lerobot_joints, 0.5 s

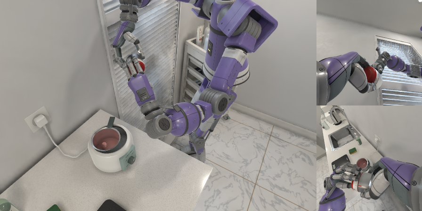R joints 116 -8 -93 56 -72 64 -97, 468 250 1264, -38 59 -72, 89 1 -46, 54, tips 17 12 124, 21 81 125, 4 82 125, -12 74 122. L joints 40 31 14 66 142 -87 -46, 458 290 1254, 3 -100 0, -37 -1 -93, 54, tips 15 -18 124, 21 -86 127, 5 -87 125, -12 -85 122. Torso joints 537. Camera 522 907 1675, -15 -70 -70, -98 22 0
{"right_j1.pos": 116.5, "right_j2.pos": -7.7, "right_j3.pos": -92.9, "right_j4.pos": 55.9, "right_j5.pos": -71.6, "right_j6.pos": 64.1, "right_j7.pos": -96.8, "right_grip.pos": 57, "right_thumb_x.pos": 17.0, "right_thumb_y.pos": 12.0, "right_thumb_z.pos": 124.5, "right_index_x.pos": 21.2, "right_index_y.pos": 81.0, "right_index_z.pos": 125.4, "right_middle_x.pos": 3.6, "right_middle_y.pos": 81.6, "right_middle_z.pos": 125.3, "right_ring_x.pos": -12.2, "right_ring_y.pos": 73.7, "right_ring_z.pos": 121.7, "left_j1.pos": 39.8, "left_j2.pos": 30.7, "left_j3.pos": 14.0, "left_j4.pos": 66.3, "left_j5.pos": 142.1, "left_j6.pos": -86.5, "left_j7.pos": -46.3, "left_grip.pos": 56, "left_thumb_x.pos": 15.0, "left_thumb_y.pos": -18.0, "left_thumb_z.pos": 124.0, "left_index_x.pos": 21.4, "left_index_y.pos": -86.2, "left_index_z.pos": 127.4, "left_middle_x.pos": 5.2, "left_middle_y.pos": -86.9, "left_middle_z.pos": 125.4, "left_ring_x.pos": -12.0, "left_ring_y.pos": -84.8, "left_ring_z.pos": 121.7, "t1.pos": 537.1}

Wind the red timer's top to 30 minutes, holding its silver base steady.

{"right_j1.pos": 116.3, "right_j2.pos": -7.6, "right_j3.pos": -92.7, "right_j4.pos": 55.9, "right_j5.pos": -71.2, "right_j6.pos": 64.4, "right_j7.pos": -97.2, "right_grip.pos": 41, "right_thumb_x.pos": 18.1, "right_thumb_y.pos": 56.0, "right_thumb_z.pos": 111.5, "right_index_x.pos": 20.3, "right_index_y.pos": 51.3, "right_index_z.pos": 118.5, "right_middle_x.pos": 4.6, "right_middle_y.pos": 63.6, "right_middle_z.pos": 121.3, "right_ring_x.pos": -12.2, "right_ring_y.pos": 73.6, "right_ring_z.pos": 121.7, "left_j1.pos": 56.3, "left_j2.pos": 27.3, "left_j3.pos": 13.6, "left_j4.pos": 43.0, "left_j5.pos": 140.2, "left_j6.pos": -111.0, "left_j7.pos": -72.6, "left_grip.pos": 40, "left_thumb_x.pos": 14.3, "left_thumb_y.pos": -57.7, "left_thumb_z.pos": 109.3, "left_index_x.pos": 19.9, "left_index_y.pos": -70.9, "left_index_z.pos": 126.6, "left_middle_x.pos": 6.1, "left_middle_y.pos": -61.1, "left_middle_z.pos": 119.4, "left_ring_x.pos": -12.1, "left_ring_y.pos": -84.7, "left_ring_z.pos": 121.7, "t1.pos": 537.2}
